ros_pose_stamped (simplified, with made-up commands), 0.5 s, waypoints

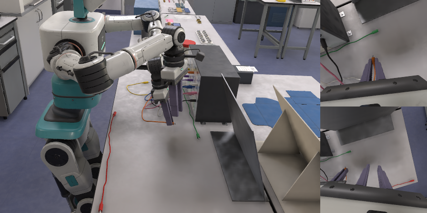R 440 -320 1072, 12 -6 -99, -42 -91 0, 30. L 439 -121 902, 27 -7 -96, -24 -97 0, 11. Base. Camera 323 -1235 1593, 6 87 -48, 100 -3 5
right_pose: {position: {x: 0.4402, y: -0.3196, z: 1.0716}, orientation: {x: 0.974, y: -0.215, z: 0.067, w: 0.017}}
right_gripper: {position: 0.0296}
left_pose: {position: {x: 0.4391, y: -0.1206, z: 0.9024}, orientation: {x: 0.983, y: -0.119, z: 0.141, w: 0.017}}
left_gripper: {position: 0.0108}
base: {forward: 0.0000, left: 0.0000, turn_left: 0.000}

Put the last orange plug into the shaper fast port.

right_pose: {position: {x: 0.4400, y: -0.3196, z: 1.0717}, orientation: {x: 0.974, y: -0.215, z: 0.067, w: 0.017}}
left_pose: {position: {x: 0.4402, y: -0.1099, z: 1.0380}, orientation: {x: 0.986, y: -0.093, z: 0.139, w: 0.011}}
left_gripper: {position: 0.0000}
base: {forward: -0.0001, left: 0.0000, turn_left: 0.000}
